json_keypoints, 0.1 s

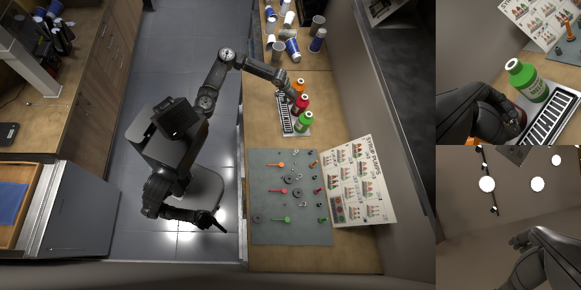R 352 -244 372, 80 -18 57, -57 3 82, 81, tips 13 -10 103, 18 89 104, 3 90 105, -11 90 102, -24 88 86. L 427 567 166, 0 -1 -100, -98 -22 0, 8, tips 13 -27 104, 21 -47 105, 5 -49 105, -8 -36 47, -18 -35 43. Base. Camera 396 -308 1275, -19 37 -91, 91 42 -1
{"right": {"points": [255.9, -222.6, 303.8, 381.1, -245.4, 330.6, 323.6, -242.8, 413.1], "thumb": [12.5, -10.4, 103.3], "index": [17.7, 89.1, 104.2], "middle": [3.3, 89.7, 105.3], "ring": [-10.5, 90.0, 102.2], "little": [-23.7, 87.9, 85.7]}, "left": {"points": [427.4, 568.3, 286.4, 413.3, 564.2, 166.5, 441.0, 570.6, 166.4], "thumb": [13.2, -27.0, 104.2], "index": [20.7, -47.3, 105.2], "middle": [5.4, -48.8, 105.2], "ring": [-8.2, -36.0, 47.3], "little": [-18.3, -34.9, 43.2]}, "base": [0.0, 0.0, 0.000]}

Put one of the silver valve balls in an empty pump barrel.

{"right": {"points": [256.0, -222.2, 303.9, 381.3, -245.1, 330.6, 323.7, -242.5, 413.1], "thumb": [12.5, -10.3, 103.3], "index": [17.8, 89.0, 104.3], "middle": [3.3, 89.6, 105.3], "ring": [-10.6, 89.9, 102.2], "little": [-23.7, 87.8, 85.8]}, "left": {"points": [434.5, 616.6, 300.3, 425.3, 612.9, 180.3, 443.6, 621.2, 180.3], "thumb": [14.1, -38.7, 100.4], "index": [19.2, -41.6, 103.2], "middle": [5.0, -42.8, 102.4], "ring": [-8.4, -35.4, 47.0], "little": [-18.0, -34.9, 43.2]}}
